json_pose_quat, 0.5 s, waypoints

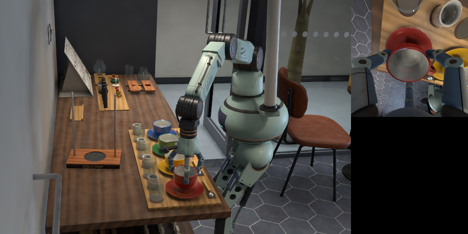R 319 580 87, 0 0 -100, -6 -100 0, 79, tips 0 -50 147, 40 22 146, -40 22 147. Base. Camera 499 1905 834, -9 -92 -37, -100 8 5
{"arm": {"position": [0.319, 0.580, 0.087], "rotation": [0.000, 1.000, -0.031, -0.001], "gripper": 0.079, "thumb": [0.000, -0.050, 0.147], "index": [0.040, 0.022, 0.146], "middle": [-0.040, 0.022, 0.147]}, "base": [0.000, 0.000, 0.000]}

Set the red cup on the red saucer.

{"arm": {"position": [0.318, 0.580, 0.070], "rotation": [-0.001, 0.999, -0.035, -0.007], "gripper": 0.064, "thumb": [0.000, -0.040, 0.146], "index": [0.022, 0.015, 0.143], "middle": [-0.022, 0.014, 0.143]}}
